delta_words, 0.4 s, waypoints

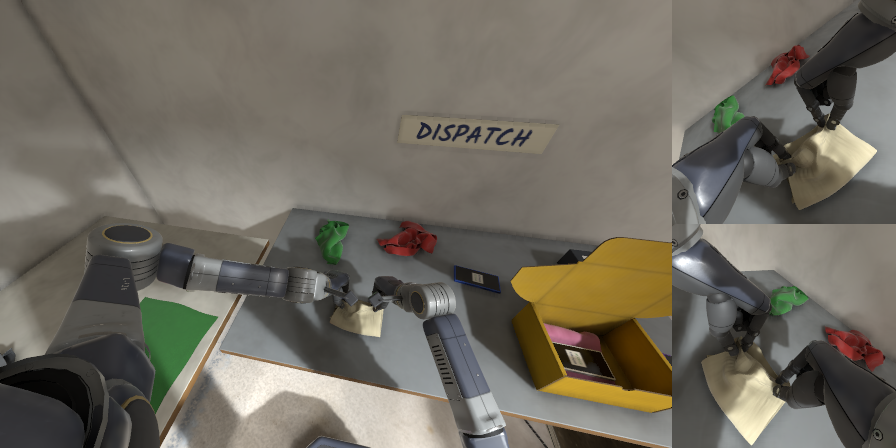R 113 638 358, -22 97 -4, -16 0 99, 0, tips 16 38 125, 18 53 126, 7 45 63, -10 43 56, -22 42 51. L 21 637 370, 17 98 -8, -43 0 -90, 0, tips 16 -35 125, 17 -51 126, 6 -45 63, -10 -43 56, -22 -42 51. Base. Head 10 42. Camera 684, 0 67 74, 100 0 0

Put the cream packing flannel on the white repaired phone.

R up 5 near 1 tipaway 0t500514495i501487495m500500500r500500500l501499501 L up 6 tipaway 0t500486496i502514495m500500500r500500500l501500501 B500500500
